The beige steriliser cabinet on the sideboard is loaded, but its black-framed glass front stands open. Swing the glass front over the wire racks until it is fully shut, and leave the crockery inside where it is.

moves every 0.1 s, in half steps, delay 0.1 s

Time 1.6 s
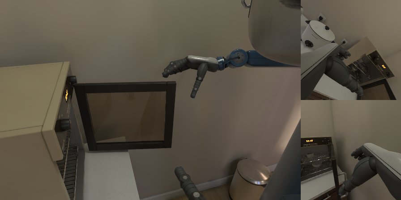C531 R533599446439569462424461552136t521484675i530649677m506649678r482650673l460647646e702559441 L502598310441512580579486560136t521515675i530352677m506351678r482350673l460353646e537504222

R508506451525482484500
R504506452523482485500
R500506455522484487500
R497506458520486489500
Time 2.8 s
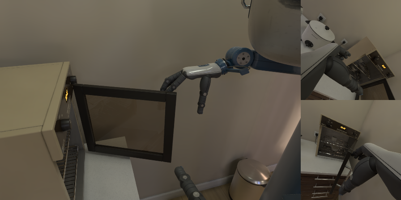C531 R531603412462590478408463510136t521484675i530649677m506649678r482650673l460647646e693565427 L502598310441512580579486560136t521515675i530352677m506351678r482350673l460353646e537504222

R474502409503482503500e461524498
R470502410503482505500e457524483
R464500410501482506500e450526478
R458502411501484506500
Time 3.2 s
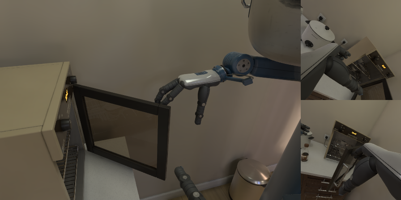C531 R526604393462590478408460497136t521484675i530649677m506649678r482650673l460647646e686569426 L502598310441512580579486560136t521515675i530352677m506351678r482350673l460353646e538504222

R450500413499484506500
R445502416499486506500e426538498
R439500419499486506500e415540506
R435500420501488506500e409538504
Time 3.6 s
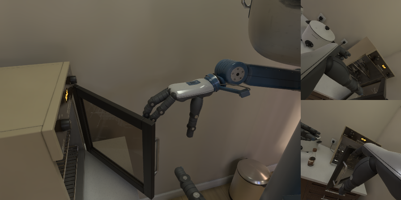C531 R515605375461589476410458487136t521484675i530649677m506649678r482650673l460647646e673575422 L502598310441512580579486560136t521515675i530352677m506351678r482350673l460353646e538504222

R430500423499488506500e400536510
R429500430499488506500e400532503
R427500438499490506500e406524492
R430500442499492506500e409518487
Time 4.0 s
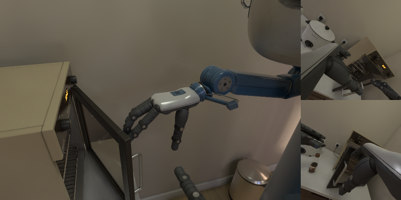C531 R501605359461588474413455479136t521484675i530649677m506649678r482650673l460647646e654582422 L502598310441512580579486560136t521515675i530352677m506351678r482350673l460353646e538504222

R433500447499494504500e406518508
R435500455499496504500e400518530
R439500464497496505500e399514543
R442502470497496505500e403510544
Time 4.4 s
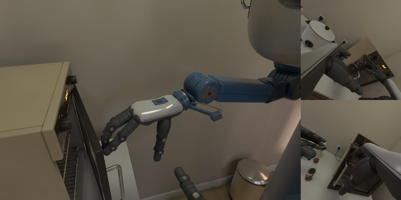C531 R487606348459587473415453475136t521484675i530649677m506649678r482650673l460647646e635586423 L502598310441512580579485560136t521515675i530352677m506351678r482350673l460353646e537504222

R448502477e410506538
R453502480499498504500e421502530
R459502482e430498526
R466504485497500505500e438496526
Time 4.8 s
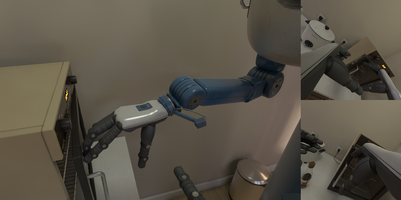C531 R476607343458586473417451473136t521484675i530649677m506649678r482650673l460647646e618587431 L502598311441512580579486560136t521515675i530352677m506351678r482350673l460353646e538504222

R473504490e447496522
R478506493e458496513
R487504497
hold
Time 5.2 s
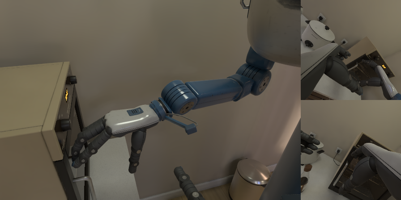C531 R469608341456585472418449474136t521484675i530649677m506649678r482650673l460647646e607587435 L502598310441512580579485560136t521515675i530352677m506351678r482350673l460353646e538504222

R502498502
hold
hold
hold
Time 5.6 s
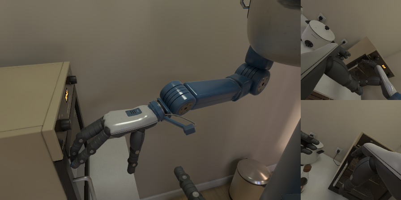C531 R469608341456585472418449474136t521484675i530649677m506649678r482650673l460647646e606587436 L502598310441512580579486560136t521515675i530352677m506351678r482350673l460353646e538504222

hold
R504496501 L504498501
R504494501
L507496503
hold
L504498501
